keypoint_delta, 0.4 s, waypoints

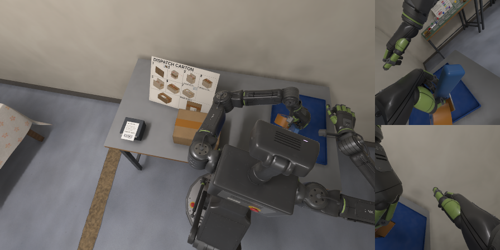R 688 874 451, 18 87 46, 30 -49 82, 0, tips 64 96 80, 23 81 105, 5 84 111, -13 78 106, -32 68 91. L 536 933 444, 0 100 -1, -96 0 29, 16, tips 18 -29 125, 27 -59 125, 3 -63 126, -12 -54 120, -27 -56 109. Base. Camera 1977, 0 90 43, 100 0 0

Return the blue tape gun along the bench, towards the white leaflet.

R500500500t500500500i500500500m500501499r500500500l500500500 L476499558514499494486499507t500461481i492520491m501516492r499500501l500500500 B500500500
